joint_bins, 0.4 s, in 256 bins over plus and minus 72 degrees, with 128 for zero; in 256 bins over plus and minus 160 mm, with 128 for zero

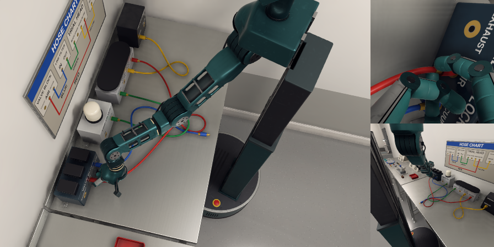R joints -60 44 46 19 -86 42, 377 532 50, 42 37 -83, 87 10 48, 19, tips 0 29 105, 10 6 149, -11 6 149. Torso joints 799. Base. Camera -42 755 1440, 16 -40 -90, -88 -48 5

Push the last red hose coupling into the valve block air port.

128 128 128 128 128 128 45 128 128 130 148 140 136 108 140 136 128 128 128 128
